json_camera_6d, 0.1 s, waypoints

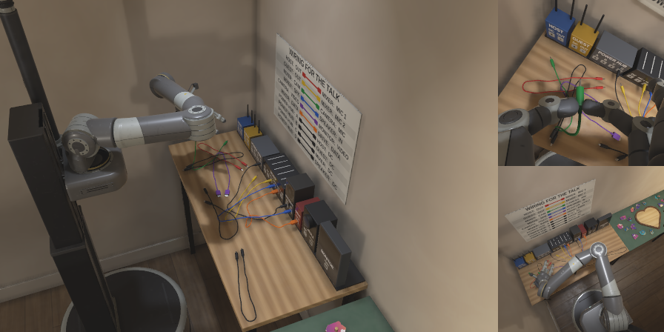R -197 -205 2015, 54 43 72, 66 31 -68, 4, tips 0 -15 159, 30 101 173, 0 12 160, -30 112 168. Base. Camera 1382, -1 -77 -64
{"arm": {"position": [-0.197, -0.205, 2.015], "rotation": [0.518, -0.847, 0.118, 0.661, 0.309, -0.683], "gripper": 0.004, "thumb": [0.000, -0.015, 0.159], "index": [0.030, 0.101, 0.173], "middle": [0.000, 0.012, 0.160], "ring": [-0.030, 0.112, 0.168]}, "base": [0.000, 0.000, 0.000]}

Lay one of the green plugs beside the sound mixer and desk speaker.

{"arm": {"position": [-0.190, -0.232, 1.974], "rotation": [0.550, -0.833, 0.062, 0.588, 0.334, -0.736], "gripper": 0.000, "thumb": [0.000, 0.001, 0.148], "index": [0.030, 0.099, 0.175], "middle": [0.000, -0.012, 0.144], "ring": [-0.030, 0.111, 0.169]}, "base": [0.000, 0.000, 0.000]}
